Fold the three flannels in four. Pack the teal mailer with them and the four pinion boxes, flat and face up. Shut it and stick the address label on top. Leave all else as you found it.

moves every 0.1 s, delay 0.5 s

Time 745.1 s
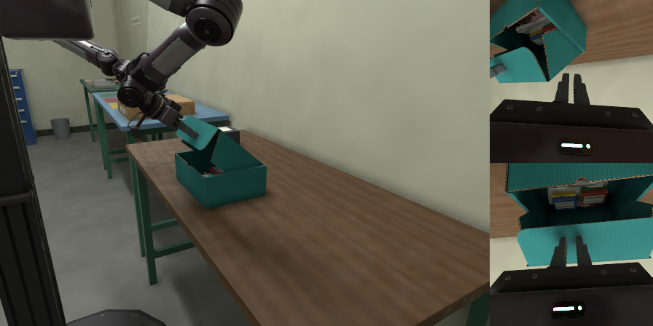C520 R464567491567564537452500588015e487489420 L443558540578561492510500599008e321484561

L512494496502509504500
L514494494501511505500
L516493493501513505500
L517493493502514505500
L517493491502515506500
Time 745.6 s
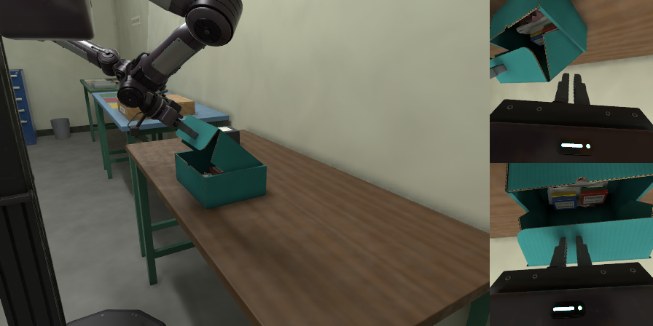C520 R464567491567564537452500588015e487489420 L444558539578562490513500599008e321484562

L517494490502515506500
L517495489502513506500
L517498487502513505500
L518502483502513505500
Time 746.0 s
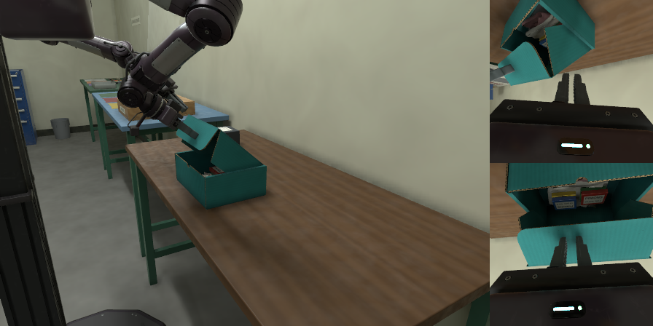C520 R464567491567564537452500588015e487489420 L450556538571567479529499596008e328488564

L518506479503512505500
L520509476504511504500
L521512474504510504500
L518512476503509503500
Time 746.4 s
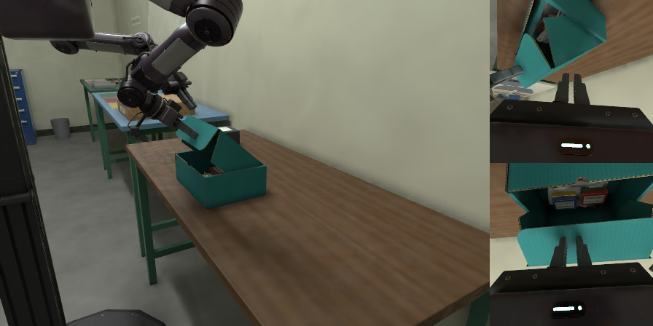C520 R464567491567564537452500588015e487489420 L458554534559574467549499587008e342497566

L513509480502507502500
L506506488501504502500
L500505494
L496505496
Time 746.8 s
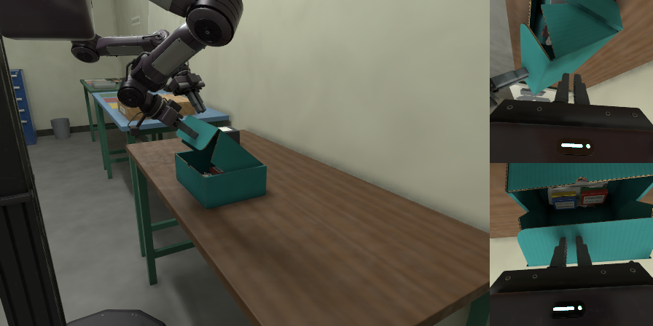C520 R464567491567564537452500588015e487489420 L466556525547579461565500576008e360504565

L495505495
L496504495
L497505494
R501500499 L497504495
